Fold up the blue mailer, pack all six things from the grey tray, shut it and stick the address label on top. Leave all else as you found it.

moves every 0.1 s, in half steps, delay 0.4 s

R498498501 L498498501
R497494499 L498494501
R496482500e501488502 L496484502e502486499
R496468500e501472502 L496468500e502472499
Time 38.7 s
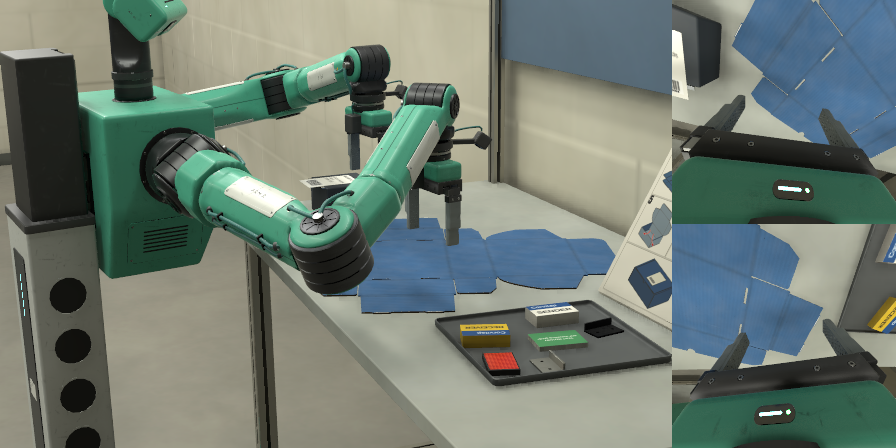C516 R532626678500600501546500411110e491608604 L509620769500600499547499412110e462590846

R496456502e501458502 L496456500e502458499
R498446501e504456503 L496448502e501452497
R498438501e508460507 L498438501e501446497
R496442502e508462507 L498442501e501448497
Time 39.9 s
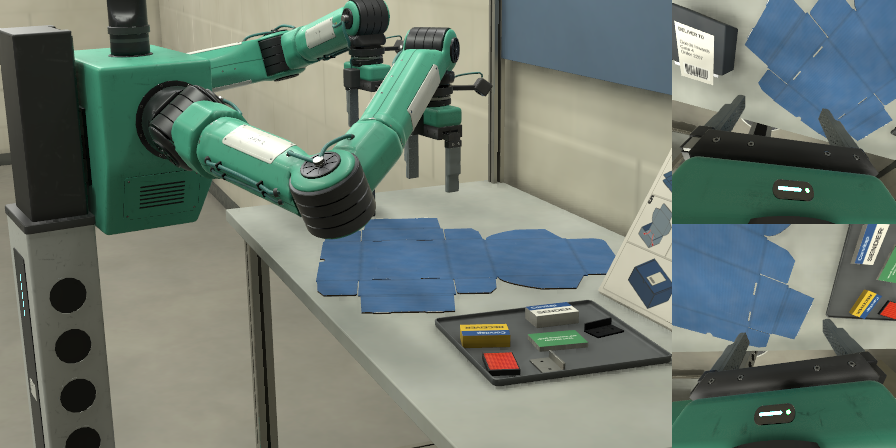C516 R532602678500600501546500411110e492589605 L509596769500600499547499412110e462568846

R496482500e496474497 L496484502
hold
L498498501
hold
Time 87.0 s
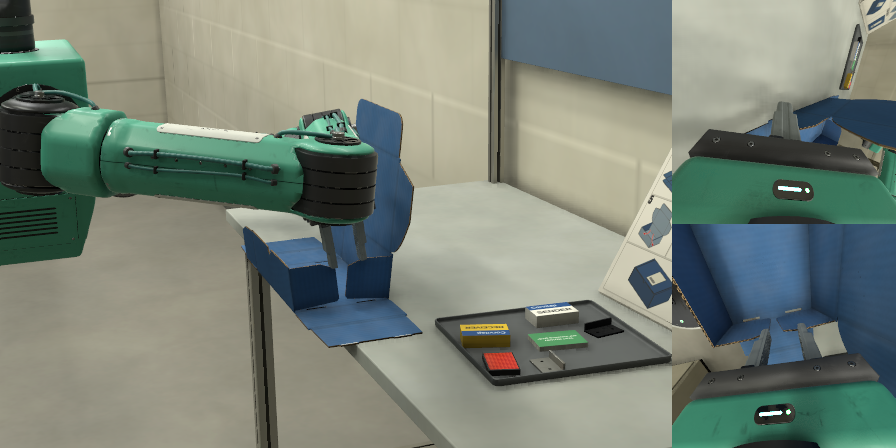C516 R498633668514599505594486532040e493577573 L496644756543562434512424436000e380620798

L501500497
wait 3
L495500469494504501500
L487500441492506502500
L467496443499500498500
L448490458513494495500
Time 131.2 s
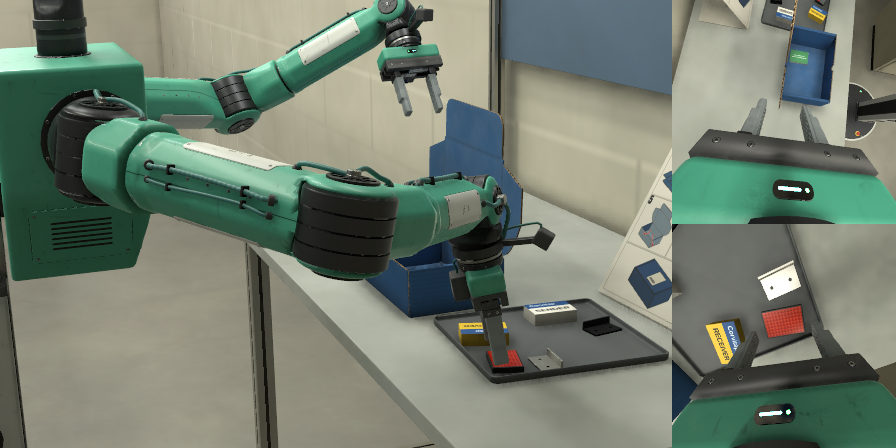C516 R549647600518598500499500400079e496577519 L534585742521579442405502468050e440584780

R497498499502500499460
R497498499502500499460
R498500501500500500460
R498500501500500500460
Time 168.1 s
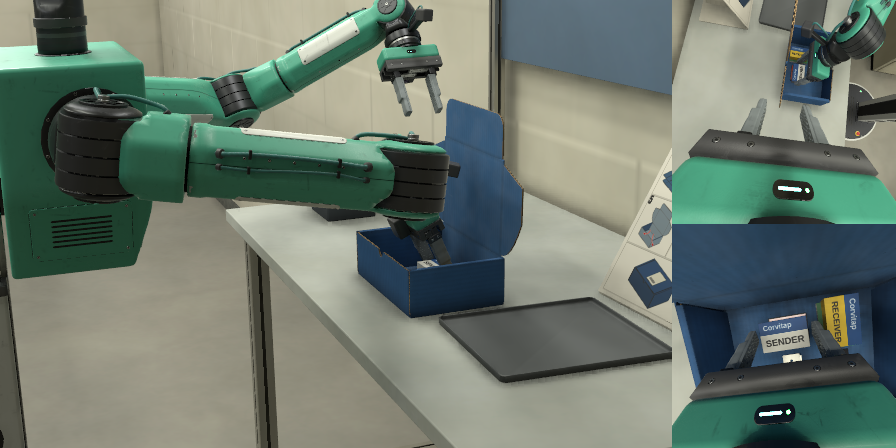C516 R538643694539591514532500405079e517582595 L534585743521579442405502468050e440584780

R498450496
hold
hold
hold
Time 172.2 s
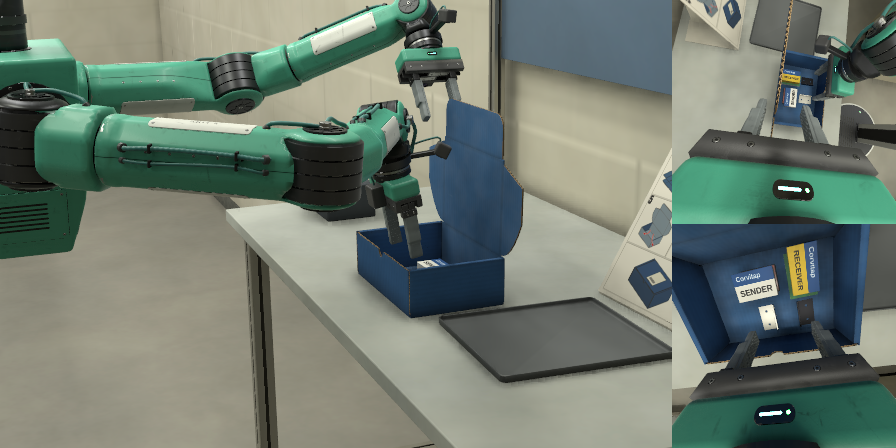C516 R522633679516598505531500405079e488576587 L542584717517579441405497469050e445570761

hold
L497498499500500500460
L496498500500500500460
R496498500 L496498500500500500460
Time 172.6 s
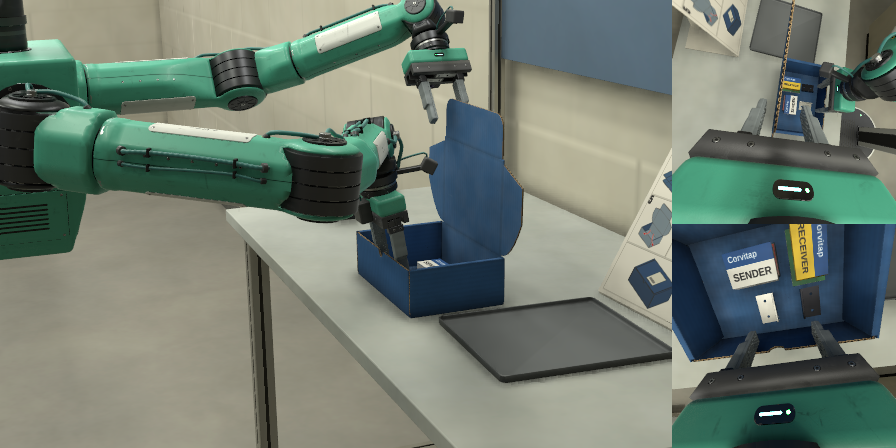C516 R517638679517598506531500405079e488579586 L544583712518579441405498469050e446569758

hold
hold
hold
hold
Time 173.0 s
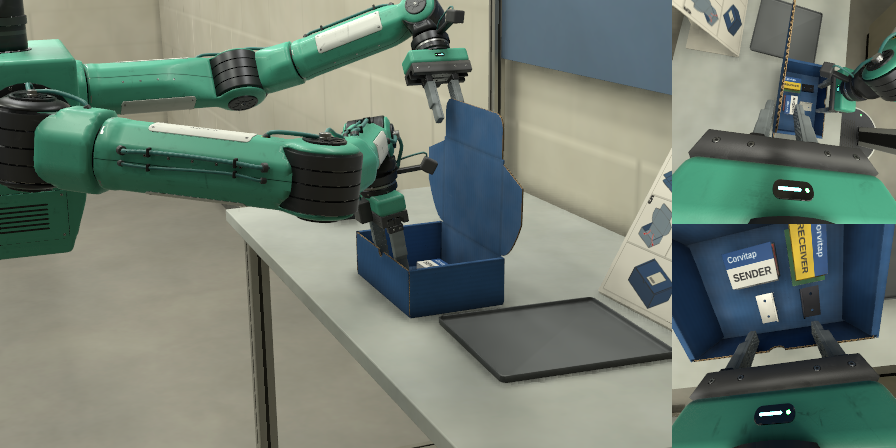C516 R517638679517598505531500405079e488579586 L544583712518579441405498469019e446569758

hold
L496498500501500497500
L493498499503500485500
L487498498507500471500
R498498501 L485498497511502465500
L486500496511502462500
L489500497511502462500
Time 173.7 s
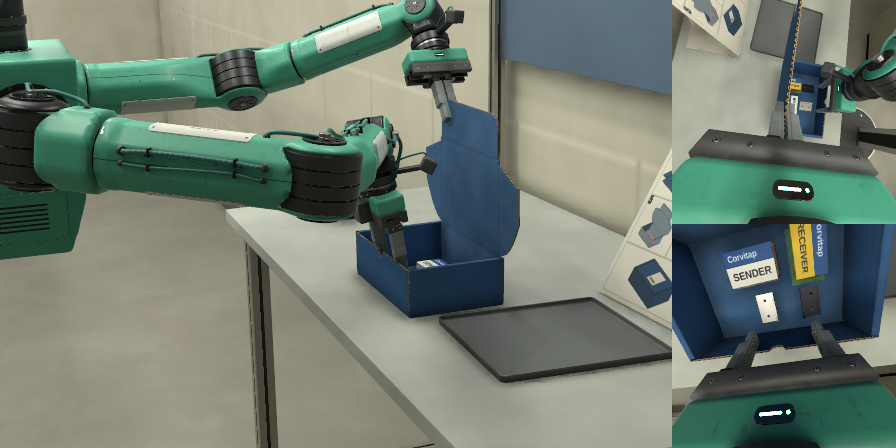C516 R517638679516598505531500405079e488579586 L544584713518579441405499469002e446569759

L489500497511500462500
L489500497511500462500
L489502497511500462500
L490502498511500462500
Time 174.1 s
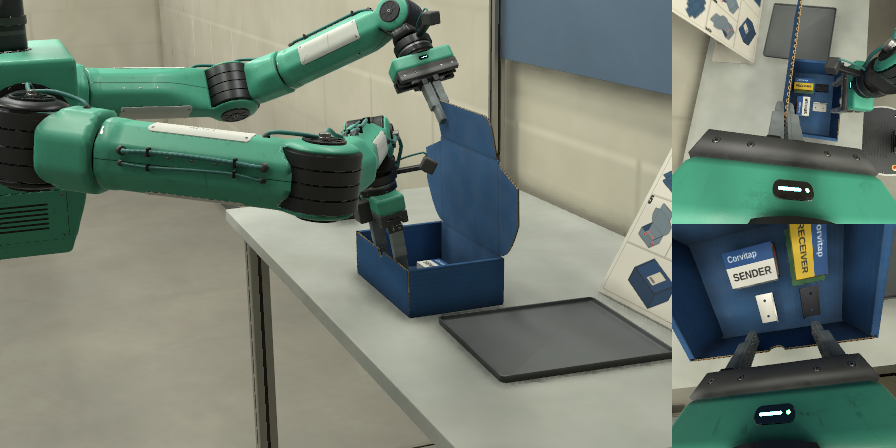C516 R517638679517598506531500405079e488579586 L542584712536577447407523470002e441577769

L490502498511500460500
L492504498512502459500
L492504498512502459500
L492504498511500462500
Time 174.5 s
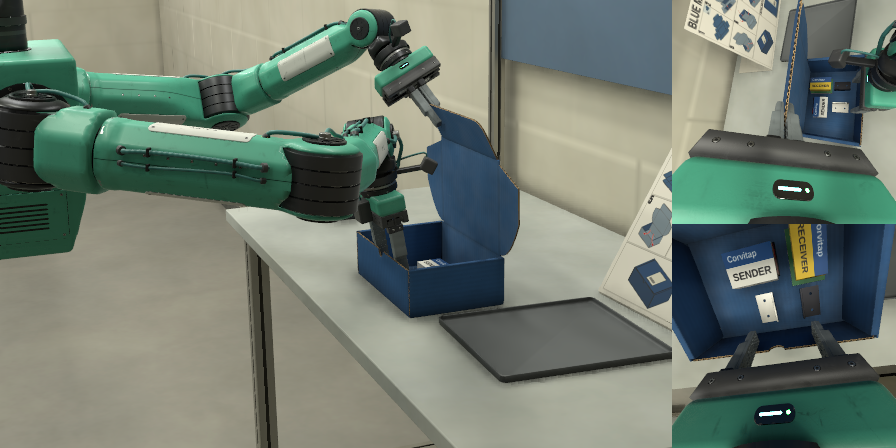C516 R517638679517598505531500405079e488579586 L540584711555569454417548473002e435584778

L492504498511500462500
L492504498511500460500
L495506498512500459500
L495506498511500462500
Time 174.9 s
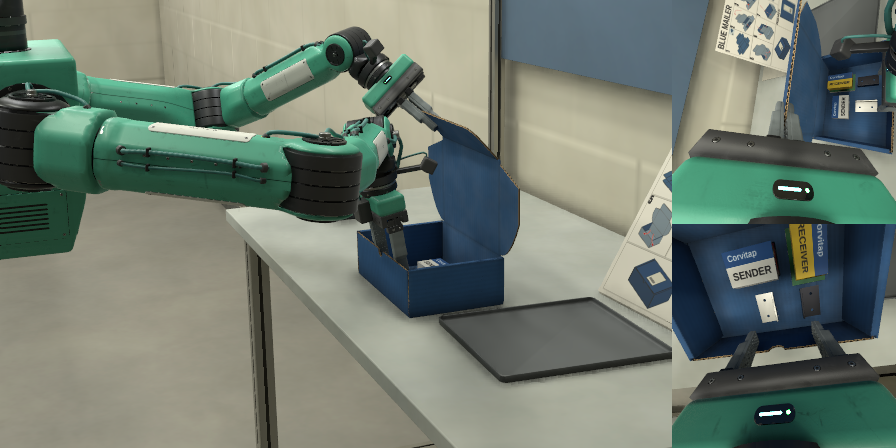C516 R517638679517598506531500405079e488579586 L538586711572556459433571478002e429591783

L495506498511500462500
L495506498511500462500
L496506497513500461500
L497506499512500459500
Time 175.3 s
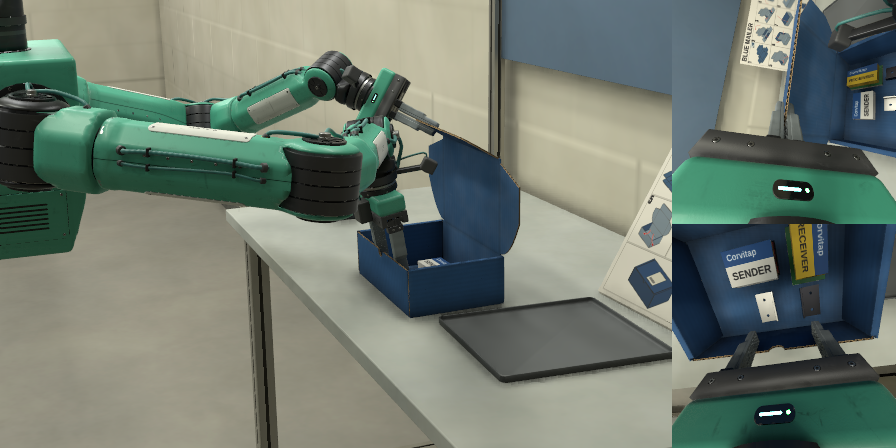C516 R517638679517598505531500405079e488579586 L537587710585538463455588485002e424599786

L497506499511500460500
L497508499511500462500
L499506498511500462500
L500508500512500459500
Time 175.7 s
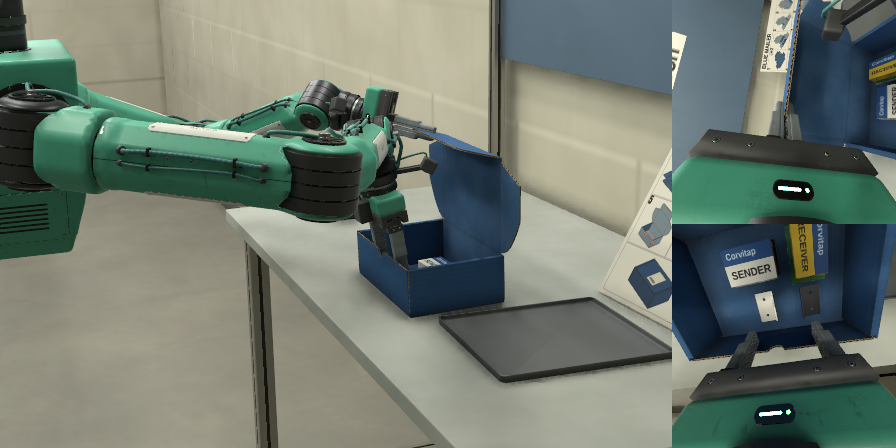C516 R517638679517598505531500405079e488579586 L536589710592517466479598494002e419609786

L500506500510500463500
L500504500506500477500
R497490499500498500500e501492502 L497496499502498492500
R503454494504488498500e499476485 L497492499497498511500
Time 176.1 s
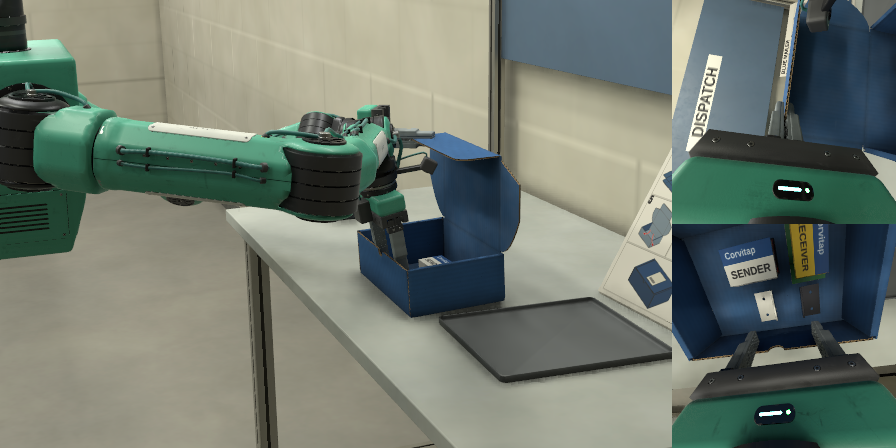C516 R517638679517598505531500405079e488579586 L536591710594495466506600502002e413623781

R513418482508476498500e495464466 L497492499492500527514
R523416463512468496500 L496488500488500533510
R534434445512466496500 L498490501489498535514
R544450429512466496500 L500492500490500537500
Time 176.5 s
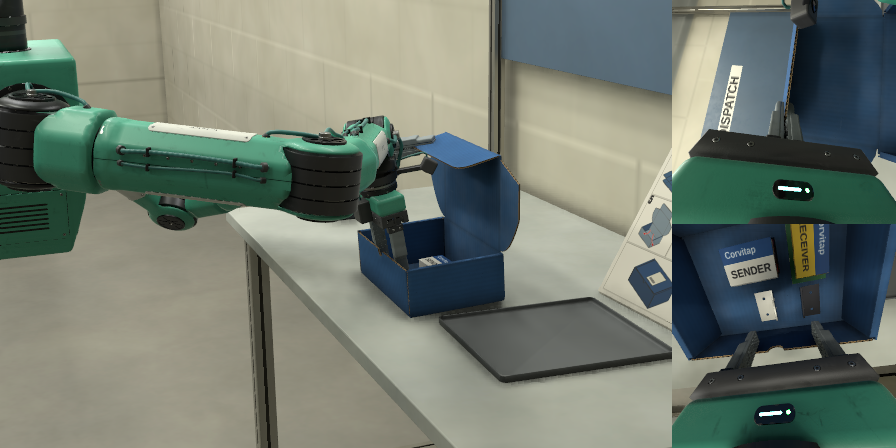C516 R517637679516598505531500405079e488578586 L537593710592482465522597508002e410631774

R547464423512466496500 L500490500488500536519
R548470420511466494500 L499490503488500536500
R547470418511466494500e472496440 L498488501490500537518
R548468420511466494500e472496447 L499488503490500537500
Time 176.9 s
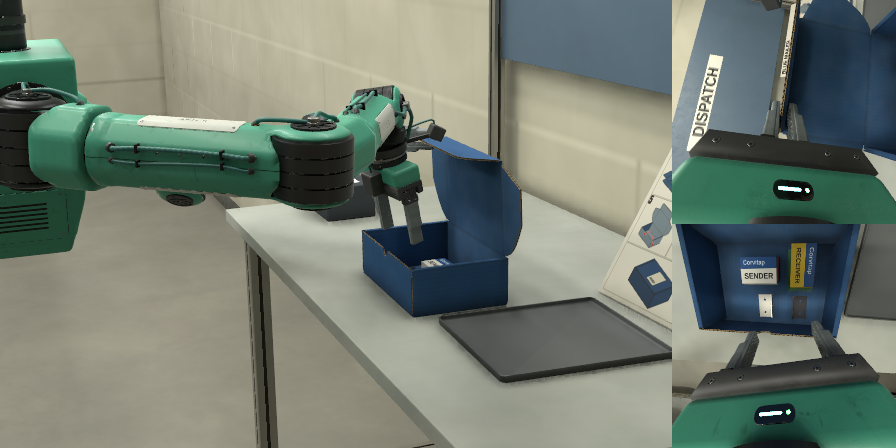C516 R522622672516597516551506414079e486572574 L536591710594500466500600500013e415619782

R548466424512466493500e476504459 L498490505489500535500
R548464438513464495500e486500478 L494488523489500535500e511446512
R548466454512464496500 L490494544489500538500
R549460476511466494500 L489488556488500536500
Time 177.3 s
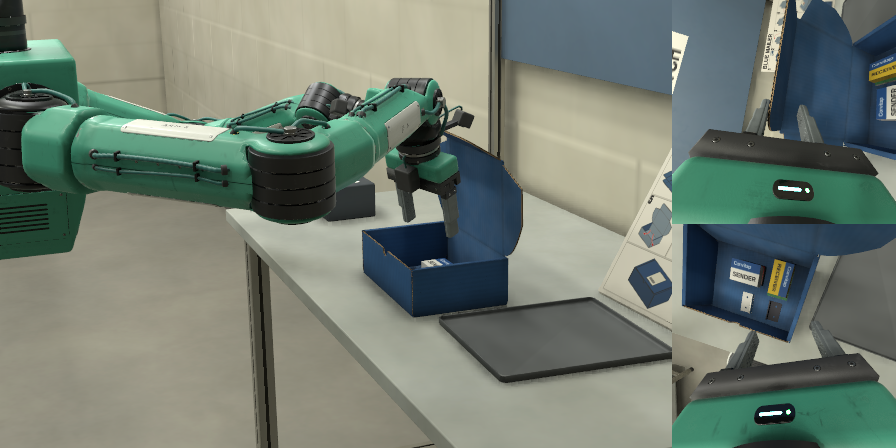C516 R532615655514595528571511430079e479571559 L537589710591522465474596491050e420605787

R546458489510464493500 L487488557488500536500
R546460496510464493500 L485494553489500535500
R547458500509466495500 L489496551489500535500
R548456501509466495500 L491502543489500538500
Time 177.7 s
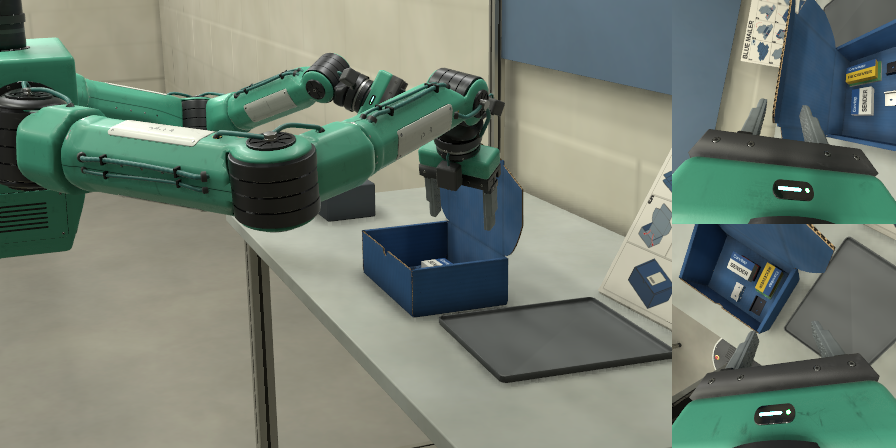C516 R543608641508591540587514452079e476571553 L536588714583542463450585483050e422594790

R548460504511466494494 L495506537489500538500
R540472506511466494500 L496510531489500535500
R530484509511466492485 L495512530489500535500
R519496515512466489500 L496514531489500535500
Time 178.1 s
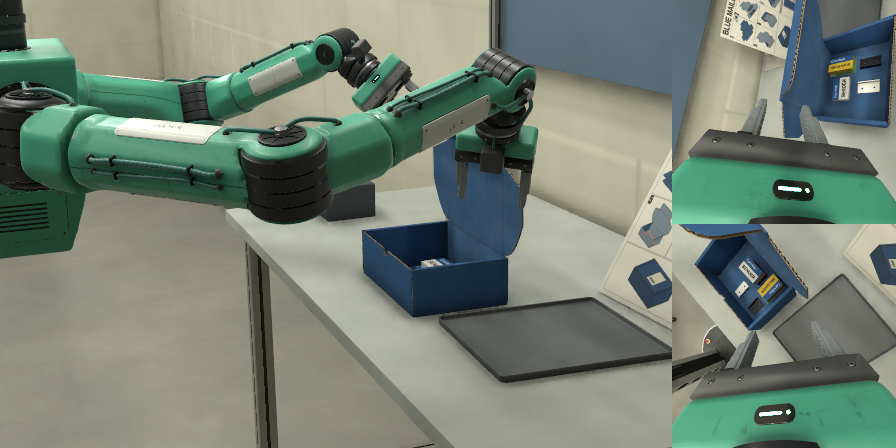C516 R553599639500588548597513477079e480570560 L534586726570558458430567476050e421587794

R513506516512466489489 L496514531489500535500
R512510518513468491500 L496514531489500535500
R511510517511470492500 L496516531489500535500
R504506512506480494500 L498516530488500536500
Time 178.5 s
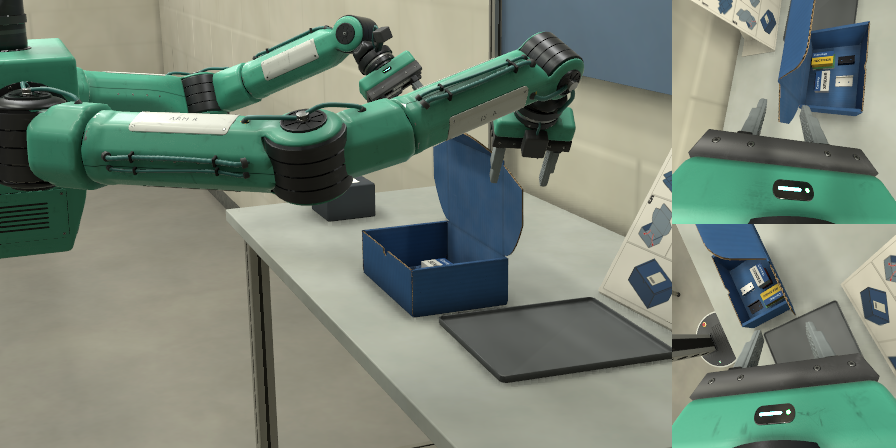C516 R563593641490583554599509504061e485568573 L534589733552571452415544472050e424583791

R498500505 L497512529488500533500
L495506516495500521500
hold
hold
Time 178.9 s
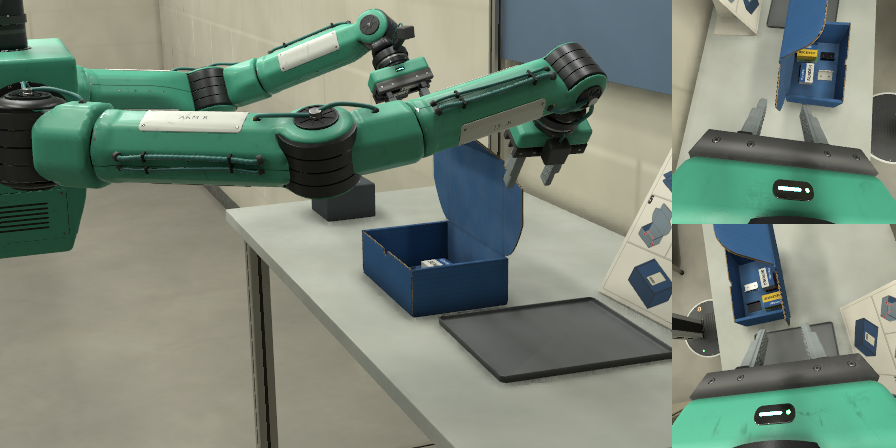C516 R566595644482579559596501528050e488569584 L533592740532578446406517469050e429580786

hold
hold
hold
R494498501 L496498502
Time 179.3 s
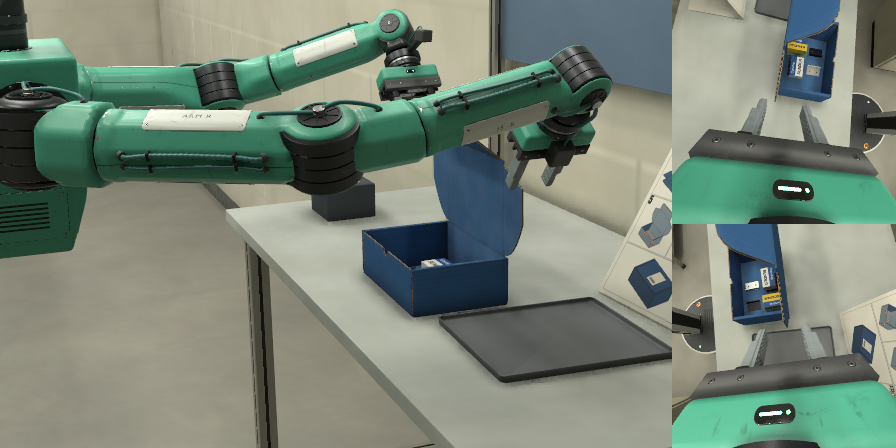C516 R567595645481579559595500531050e489569586 L533594743519579442405500469050e433577782

hold
R494496501
L496498500
hold
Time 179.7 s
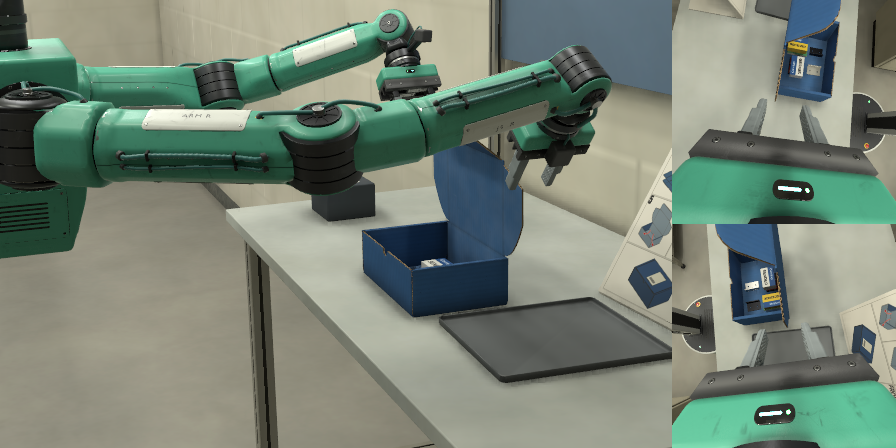C516 R567595645481579558595500531050e489569586 L534594743520579442405501469050e433577782

R496498500
R493508508502502499500 L501508493
R490524519501504497500e499514498 L508524480e509504484
R488536529501504497500e499520498 L513538470499498498500
R486540533501504497500e500524500 L514542467501498497500
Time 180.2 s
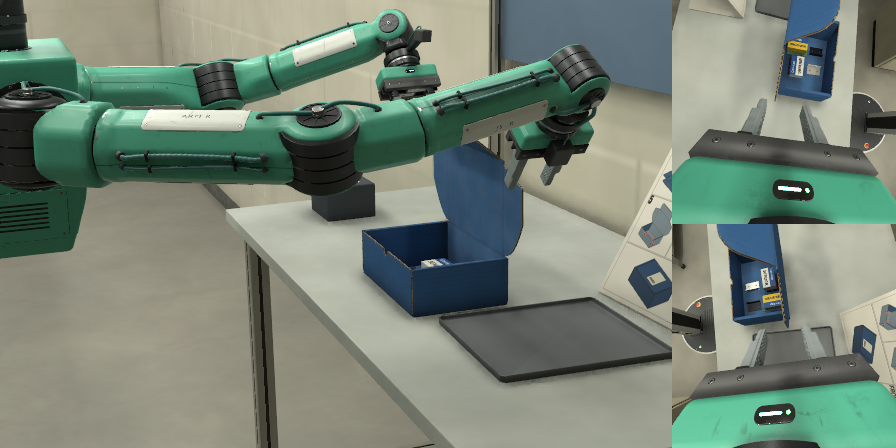C516 R566595645481579558595500531050e488569585 L533594743520579442405501469050e433577782

R486540533501506497500 L513544468
R487538534501506497500 L514542467501500497500
R489530526 L511530474
R493514513
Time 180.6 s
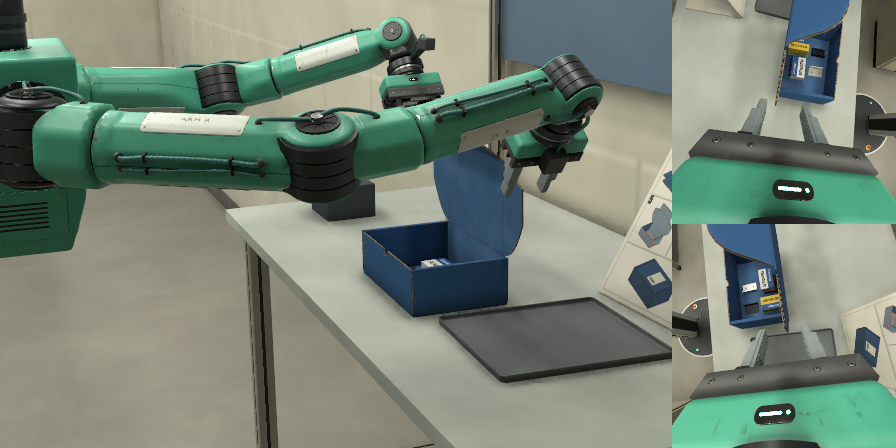C516 R565600648483579559596499529050e488571583 L535599740520579442405501469050e434578780

L497500499
hold
R496496500500502500460 L496498500499500498460
R496498500500502500460 L497498499499500498460
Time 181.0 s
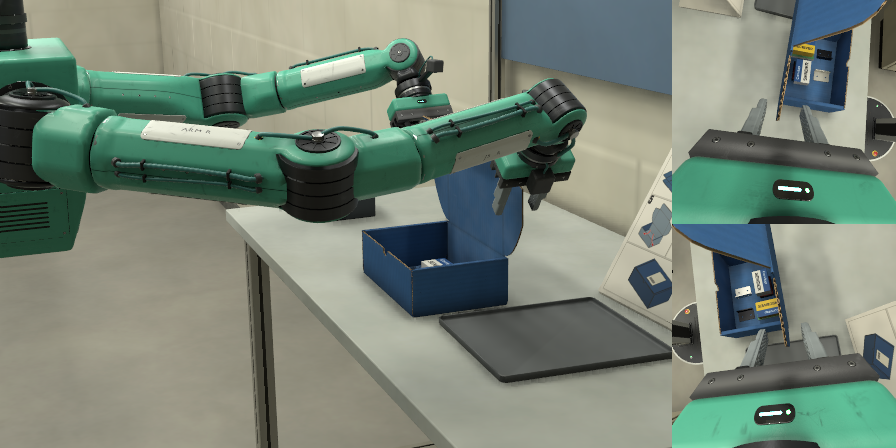C516 R563608655486579560597497526050e487577582 L539608733521579442405502468050e436582776

R496498502500500500460 L498498501500500500463
hold
L496498500
hold
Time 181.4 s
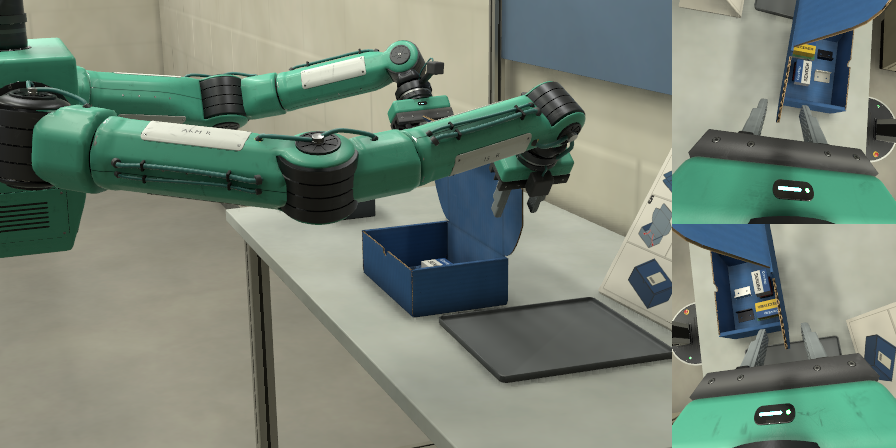C516 R563609655486579560597497525040e487577581 L539608733522579442405503468038e436583776

hold
hold
hold
hold
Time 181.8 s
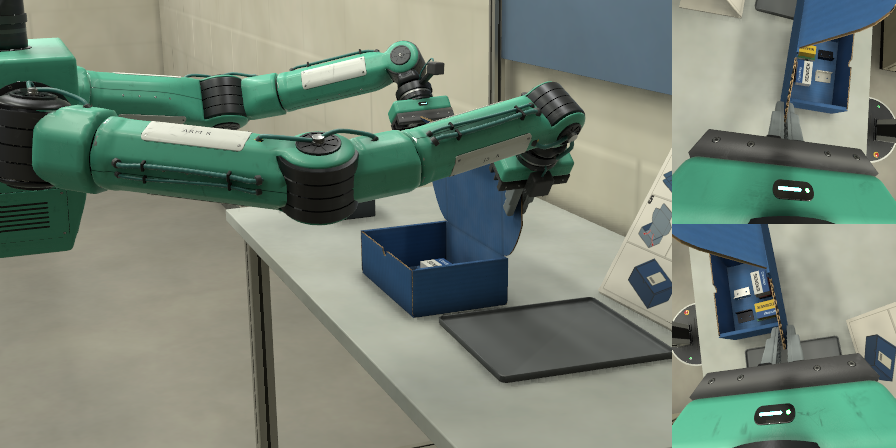C516 R563609655486579560597497525009e487577581 L539608733522579442405503468002e436583776

R493496499500514500500 L492498498500484500500
R486496499502530499500 L487498493500468500500
R481496499502536499500 L484498491499464498500
R482496500502536499500e483504452 L484500491499464498500
R484496504503536501500e485498458 L486500491500464500500
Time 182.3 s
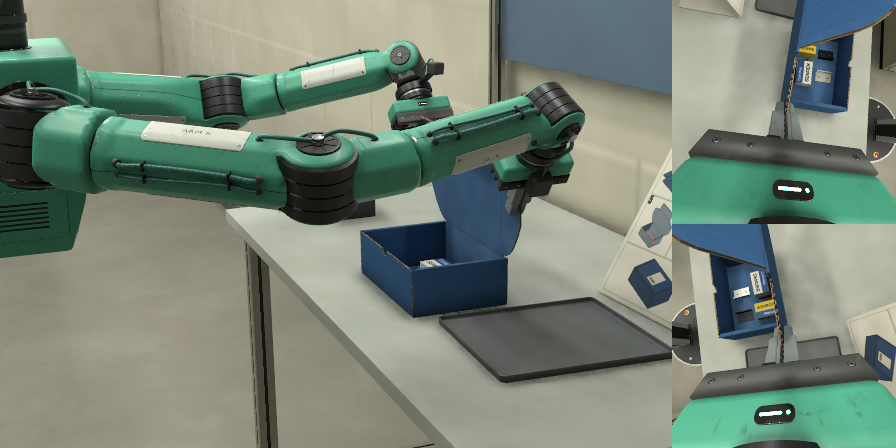C516 R563609655487579560597497524002e487577581 L539608733522579442406503467002e436583776

R484496504501536502500 L486500491498464501500
R484496504501536502500 L485500490498462501500e484498520
R482494505502534499500 L485500490500462500500
R482494505502536499500 L488500490500464500500
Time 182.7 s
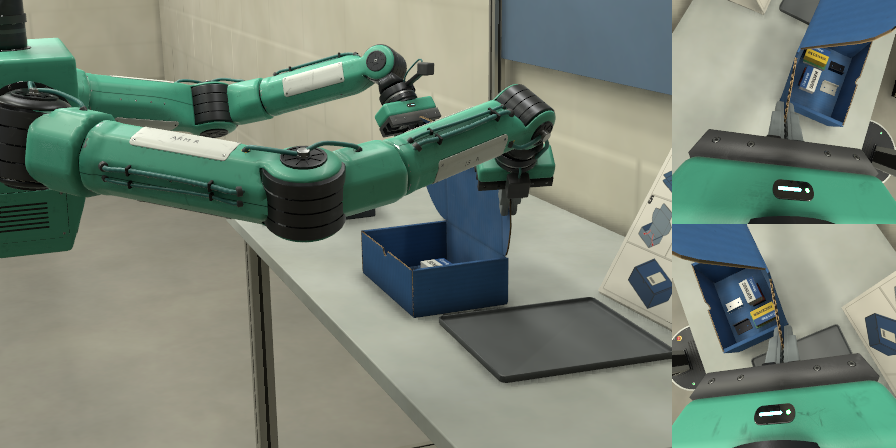C516 R560609655504578562600497499002e483579569 L536608732538578450418503443002e429587784

R483496507503536501500 L492500489500464500500
R487496509503536501500 L492500489500464500500
R487496509503536501500 L492500489500464500500
R485494510501536502500 L491500487498464501500
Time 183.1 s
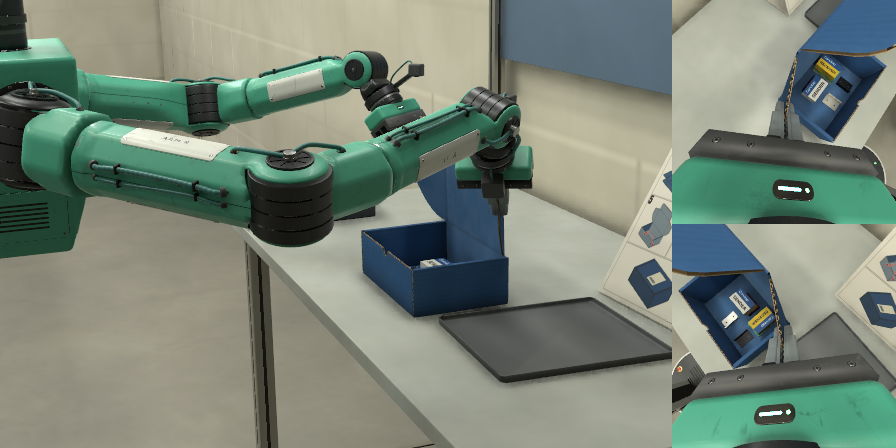C516 R557609655520578560596497472002e479578560 L534608730550577462437503423002e425587789

R484494508501536502500e504484503 L492500486498464501500
R485496510503536501500 L492500486500464500500
R488496511502534499500 L495500487500464500500e518496479
R489496513503536501500 L497500486500464500500e521494475
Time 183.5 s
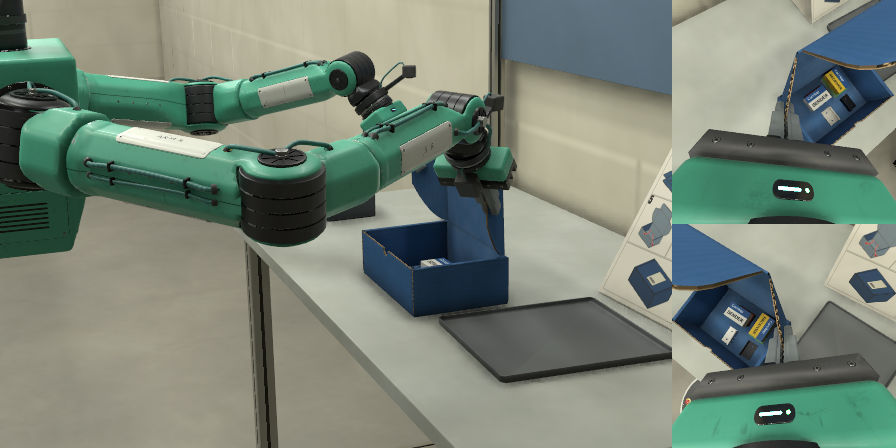C516 R555609657535577553585498447002e477577556 L533608727559577476460502408002e424587790

R489494513503536501500 L498500488500464500500
R490496515502536499500 L498500488500464500500
R490494515504534498500 L498500488499464498500
R490496515504534498500 L497500486501464497500
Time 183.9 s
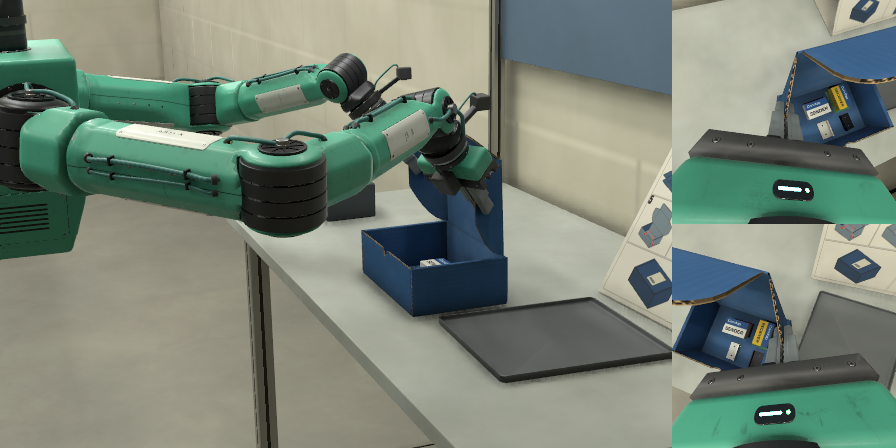C516 R552609658548577542567498426002e478574556 L532608724564577492486501401002e427587787

R489498513505536497500 L494502485502464495500
R486500512506534494500 L494504485502466492500
R483502511506532490500 L492506486502468487500
R481504508509524484500 L487510489503476480500e508510482
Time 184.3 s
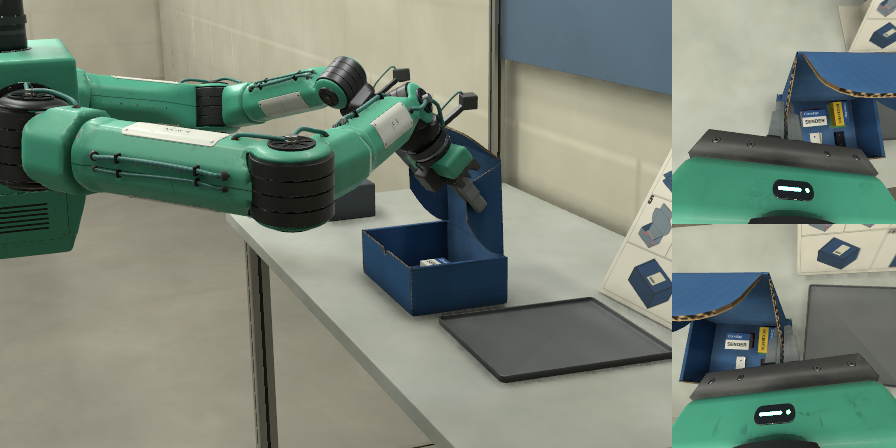C516 R550609661558576528545499411002e480574560 L532608721564576509513500401002e432587781

R480508504511514478500 L484514491506484474500e498514496
R477512499512506471500 L478518493509494470500e489526506
R475516495512500467500 L475522495512500467500
R476518493509494466500e480532472 L476526497513506466500
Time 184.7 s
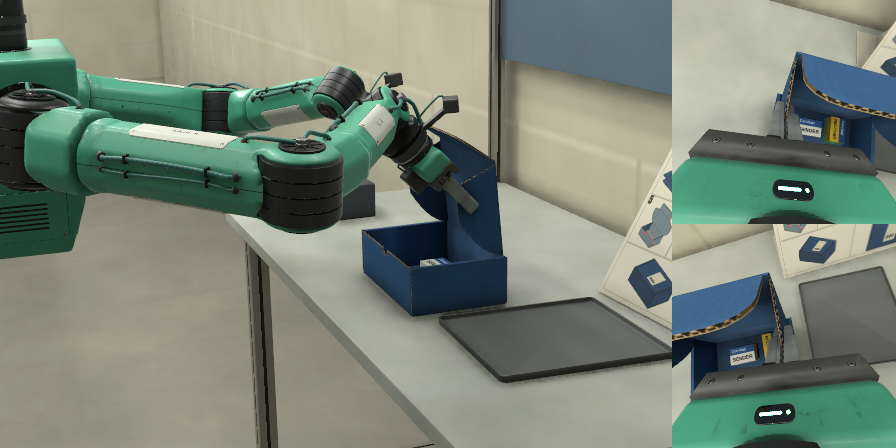C516 R548610663569571515521500402002e482576566 L531609718565571525538499407002e436588774

R478520493507492467500e479532470 L479526500516508466500
R480522492507490467500e478534471 L480528501517508468500
R480524492506490465500 L480530501517508468500
R480522492504488466500 L480528501519510467500
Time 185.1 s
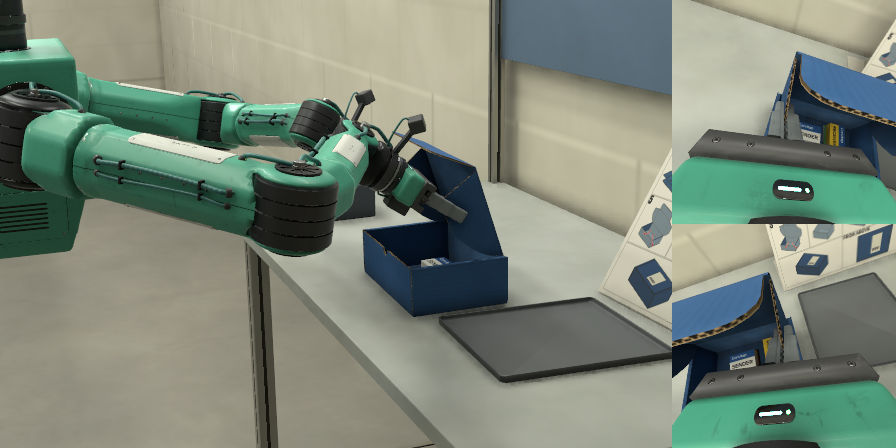C516 R544614662583553517518504402002e480582563 L526613716578553532540495409002e434592776

R481522494505488468500 L481526503519510472522
R485512497505492479500 L488516502513506482500
hold
R499500498
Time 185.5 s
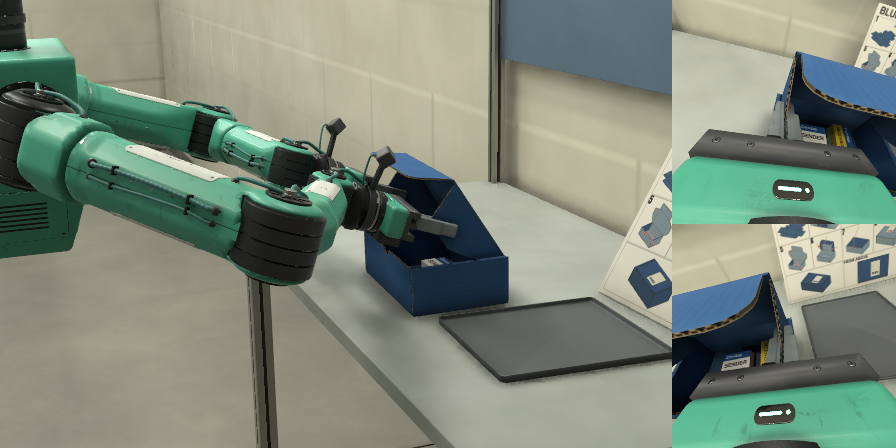C516 R540619660593529524525501403002e475590557 L523618716591529531533497406002e429599780

L491498500
L459492490e497498504
L424484482e492500511
L421478492503506505500e484492525
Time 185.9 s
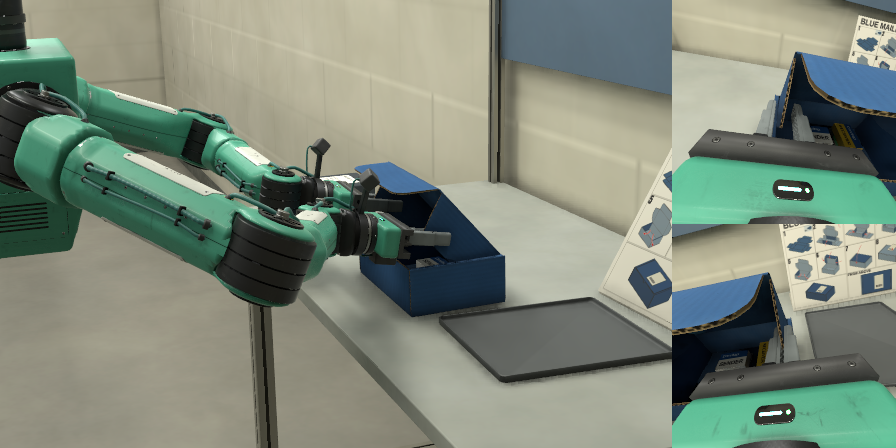C516 R538622659594517529530500405002e472595554 L521621716594517529529500404024e426603781

L439478512507512512500e475476543
L463476536512516518500
L479478550515522524500
L485474553514524526500
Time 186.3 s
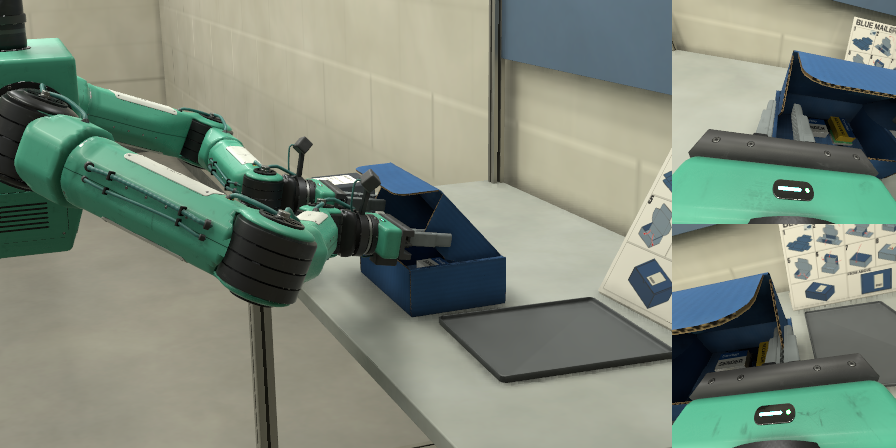C516 R539622659594517529530500404002e472595554 L511620713594518528529500404024e425602783

L486472550514524526500e453426561
L487468539516524526500
L490466528517524527508
L493468517515526528500
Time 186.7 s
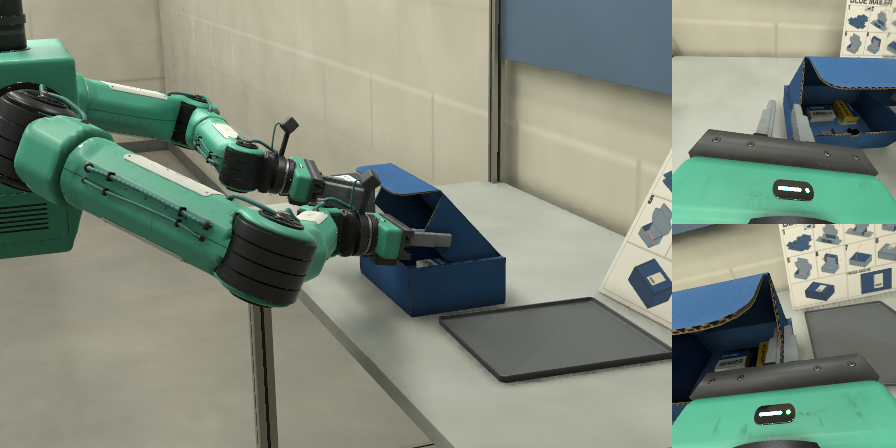C516 R539622659594518529529500404002e472595554 L504615721594530517514512402024e418595794

L496470509514526526510
L496470502514524526500
L498466496516524526507
L500466491516524526500
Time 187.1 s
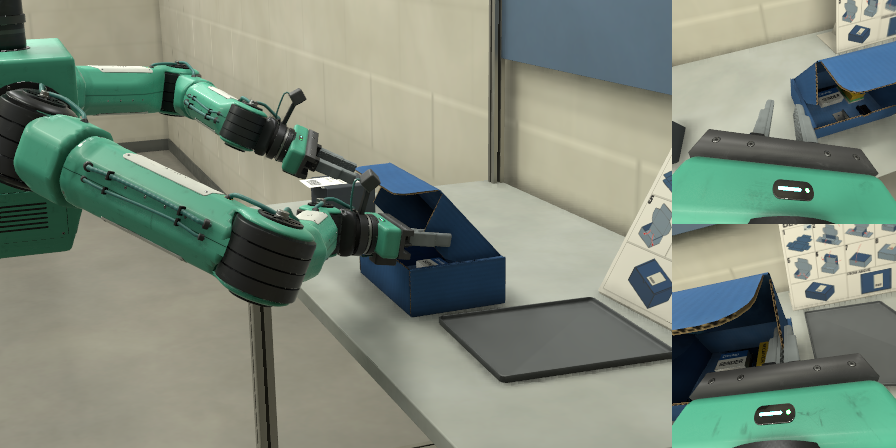C516 R538622659594518529529500404002e472595554 L501609728588546505493525403032e409579805

L501466488514524526507
L501468486515524528500
L503470485515524528507
L506474481516524526500e530456471
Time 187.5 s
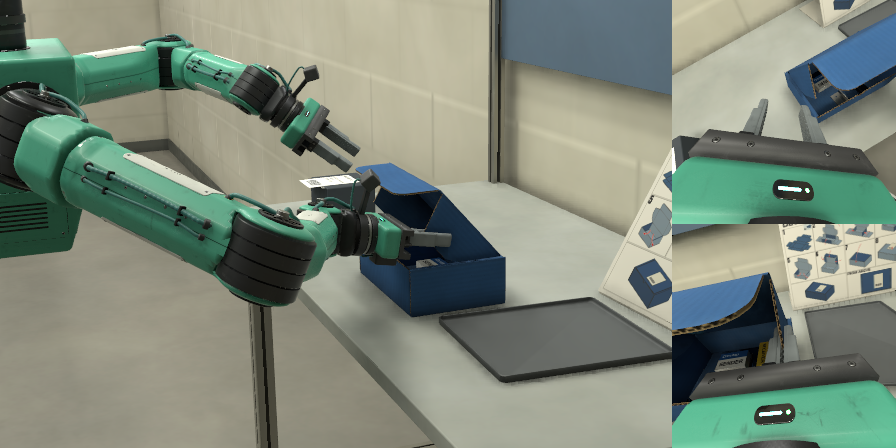C516 R539622659594518529529500404002e472595554 L501602728578562496470532410047e407566808

L508474477516524526503e537456462
L515478465516524526500
L525482453514524526504
L532490445514524526500
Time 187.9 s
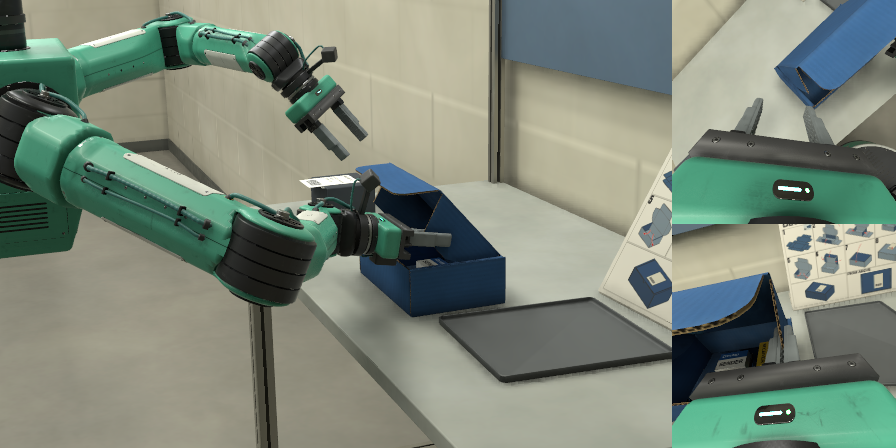C516 R539622659594518529529500404002e472595554 L502596725563577491449533421061e410555804

L536494444516524526503
L535496443516524526500
L536496440516526526504e565488402
L536498440515524524500e562490395
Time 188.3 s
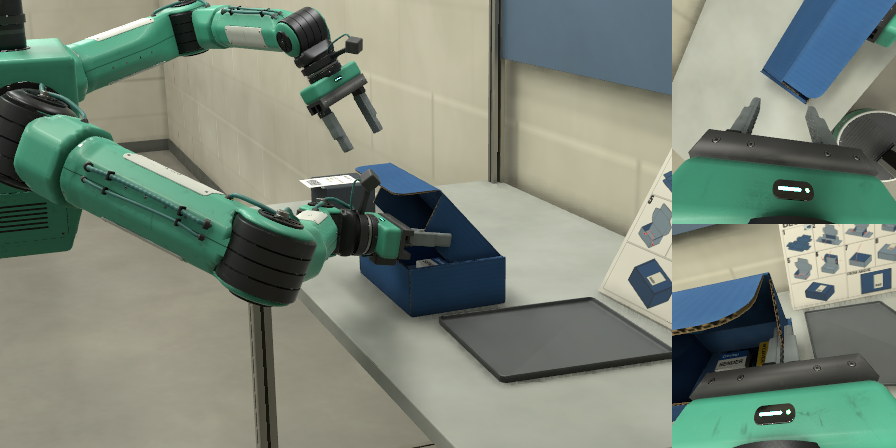C516 R538622659594518529529500404002e472595554 L507592717545589490429529435068e420547795

L537498442515524524503
L537498442516524526500
L533498446515522524500
L518498466509514513500
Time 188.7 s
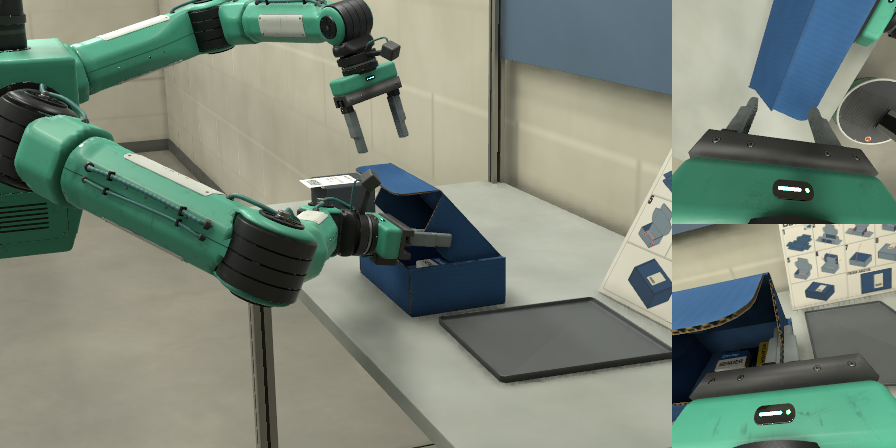C516 R539622659594518529529500404002e472595554 L515592704525597494414519453075e434544776

L504498491
hold
hold
hold
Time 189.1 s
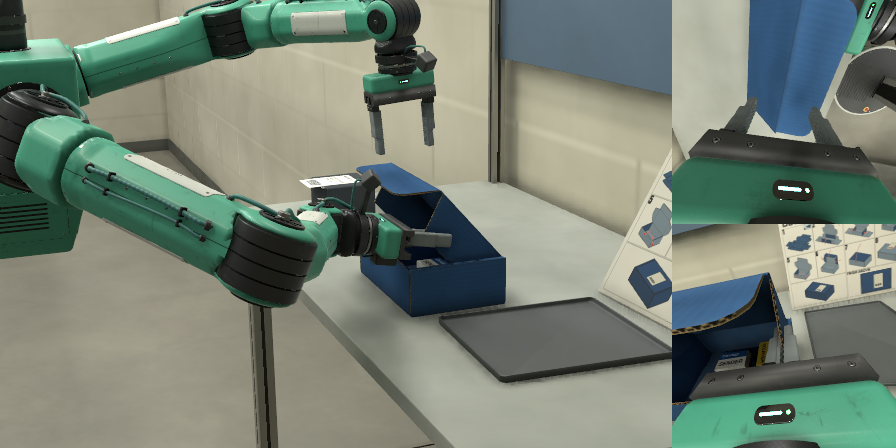C516 R539622659594518529529500404002e472595554 L523592692506600501405506470078e446544751

hold
R499496498 L497498499
R500496500 L497498499
hold
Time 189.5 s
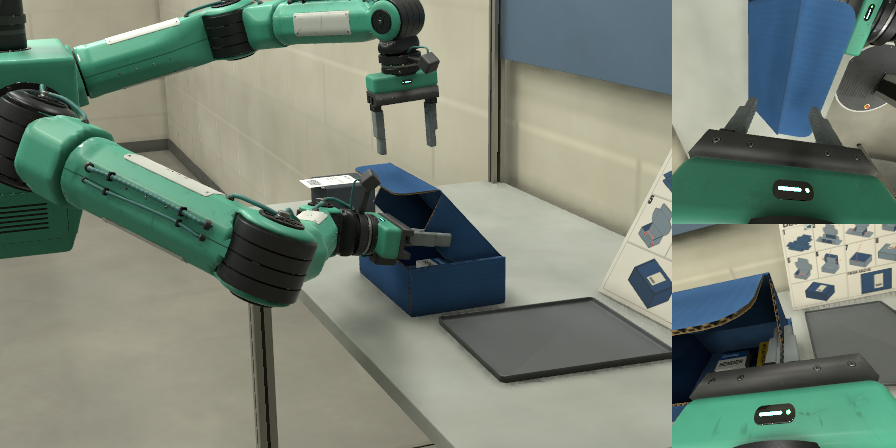C516 R538622659594518529529500404002e472595554 L523592692506600502405507470078e446544748

hold
hold
L492520493500500500497
L490542485
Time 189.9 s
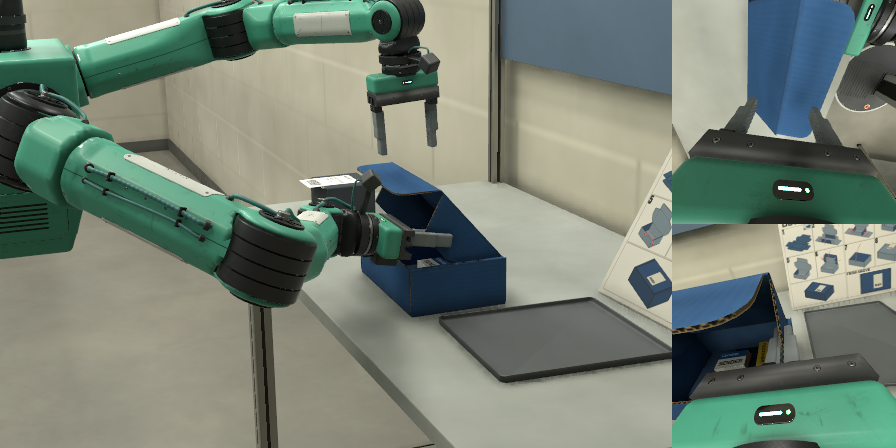C516 R539622659594518529529500404002e472595554 L524592692507600502405507470078e446544748

L491550487e508524494
R498498501502500499522 L494540494e506518494
L496522500
hold
L496500502
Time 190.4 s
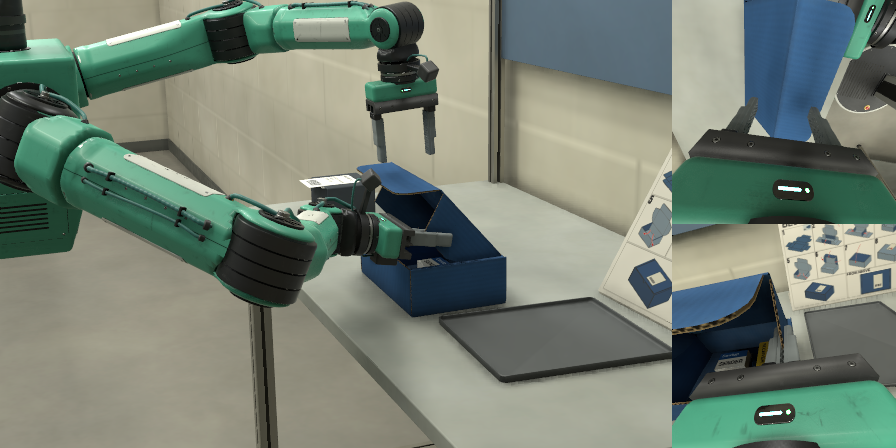C516 R539622659594518529529500404002e472595554 L523597690507600502405507470075e447546748

R491496500
R460490489e492494486
R429482477e484490470
R430476463497500506500
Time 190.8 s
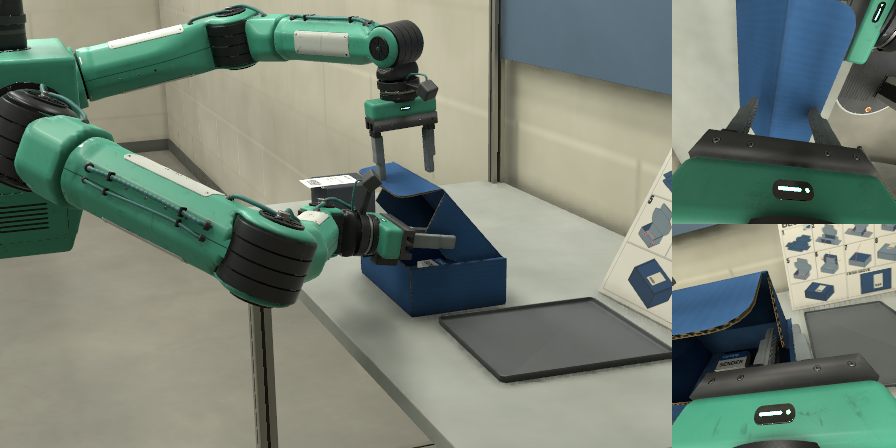C516 R539622659594518529529500404024e472595554 L523602689506600502405507470075e447548748

R455476454494500514500
R489472442491500525500
R515472435488500533500
R531472443489500535500
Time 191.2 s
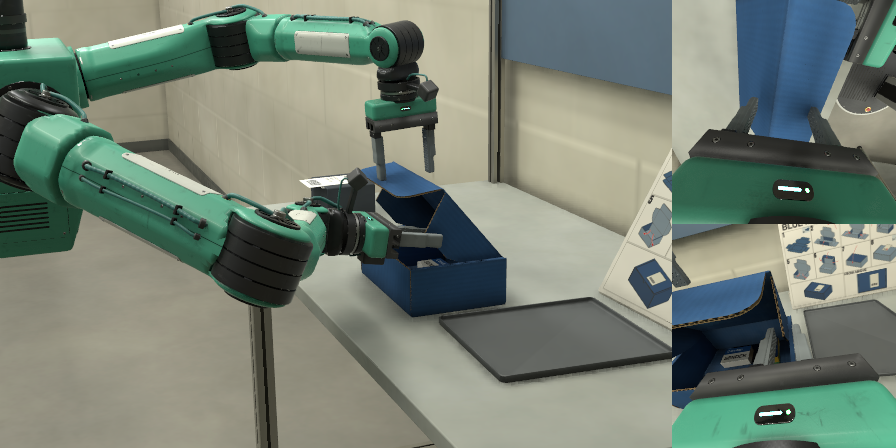C516 R531620656594517529529500404024e470594550 L523602689506600502405507470075e447548748

R536474453489500535503e489440474
R539480470489498535500
R540484485490498537506
R543490500492498536500
